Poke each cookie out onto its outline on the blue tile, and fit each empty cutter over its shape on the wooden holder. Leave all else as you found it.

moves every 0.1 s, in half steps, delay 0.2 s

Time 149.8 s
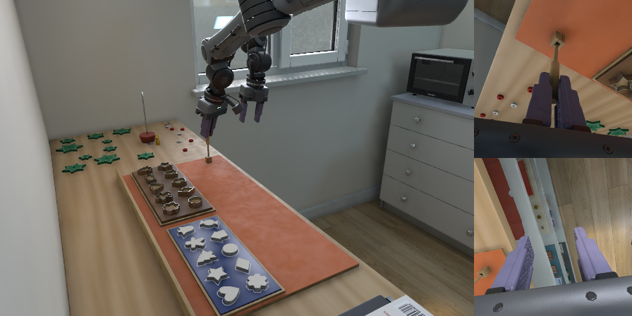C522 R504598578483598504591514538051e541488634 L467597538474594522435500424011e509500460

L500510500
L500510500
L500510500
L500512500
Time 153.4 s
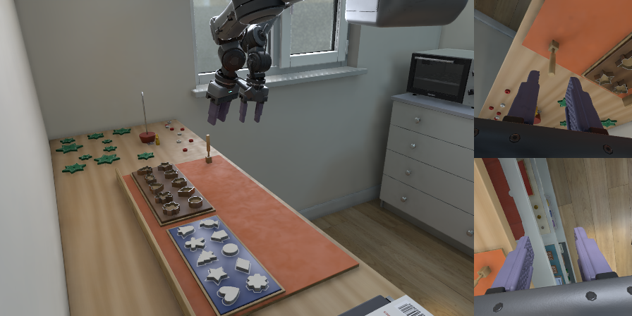C522 R504598579483598504591514538051e541488634 L477582530474594522435500424034e505493446

hold
hold
hold
hold
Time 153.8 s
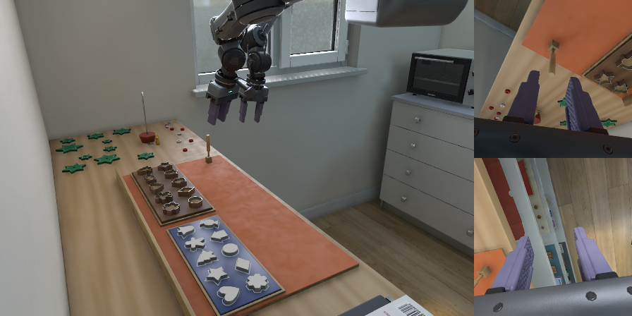C522 R504598578483598504591514538051e541488634 L477582530474594522435500424034e505493446

done
